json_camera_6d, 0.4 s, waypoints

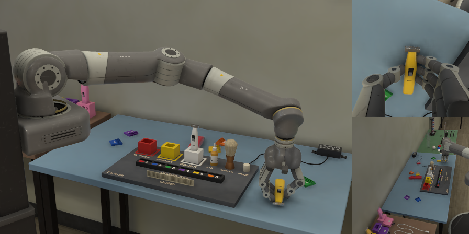R 339 244 1425, 2 91 41, -98 -7 20, 25, tips 0 -24 174, 30 22 177, 0 24 178, -30 23 177. Base. Camera 732, 0 -94 -33
{"arm": {"position": [0.339, 0.244, 1.425], "rotation": [-0.212, 0.408, -0.888, -0.977, -0.074, 0.199], "gripper": 0.025, "thumb": [0.000, -0.024, 0.174], "index": [0.030, 0.022, 0.177], "middle": [0.000, 0.024, 0.178], "ring": [-0.030, 0.023, 0.177]}, "base": [0.000, 0.000, 0.000]}

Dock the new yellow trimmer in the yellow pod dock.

{"arm": {"position": [0.339, 0.210, 1.413], "rotation": [-0.212, 0.408, -0.888, -0.977, -0.074, 0.199], "gripper": 0.010, "thumb": [0.000, -0.009, 0.169], "index": [0.030, 0.015, 0.175], "middle": [0.000, 0.012, 0.175], "ring": [-0.030, 0.014, 0.175]}, "base": [0.000, 0.000, 0.000]}
